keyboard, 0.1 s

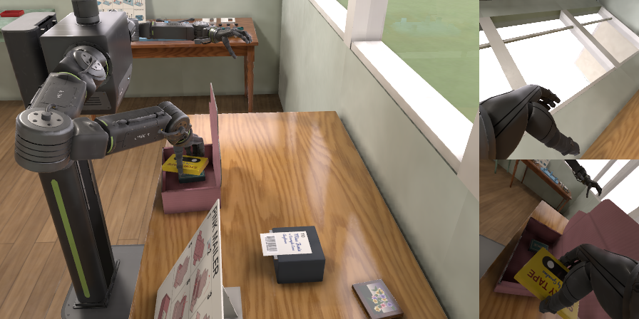R -151 618 975, 0 100 0, 27 1 96, 66, tips 12 -2 105, 17 79 107, 3 75 105, -11 75 102, -23 76 91. L -1 506 1620, 62 63 -46, -59 77 25, 73, tips 12 3 105, 18 -82 105, 3 -82 105, -10 -82 102, -23 -82 89. Base. Camera 1567, 0 53 85, 100 1 0

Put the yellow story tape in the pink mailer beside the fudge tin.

R> f7 w12 q4 x15
